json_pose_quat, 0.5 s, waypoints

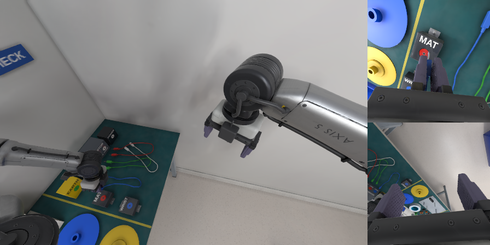R 444 62 453, 0 0 -100, 0 -100 0, 94. L 124 456 102, -34 0 -94, 80 54 -29, 11. Base. Camera 223 45 749, 53 37 -76, 58 -82 0
{"right": {"position": [0.444, 0.062, 0.453], "rotation": [0.000, -1.000, 0.000, 0.000], "gripper": 0.094}, "left": {"position": [0.124, 0.456, 0.102], "rotation": [0.152, -0.475, -0.863, 0.081], "gripper": 0.011}, "base": [0.000, 0.000, 0.000]}

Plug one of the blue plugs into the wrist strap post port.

{"left": {"position": [0.141, 0.381, 0.101], "rotation": [-0.071, -0.594, -0.787, 0.154], "gripper": 0.000}}
